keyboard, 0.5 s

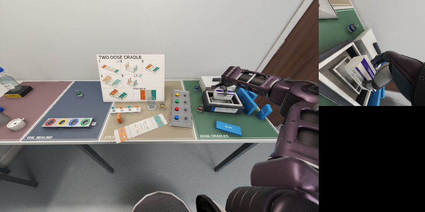R 392 435 535, 42 91 -4, 10 0 99, 39, tips 13 11 104, 21 62 105, 5 62 105, -9 36 47, -18 35 42. Base. Camera 550, 0 73 69, 100 0 0

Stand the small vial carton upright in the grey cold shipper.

> f11 x15
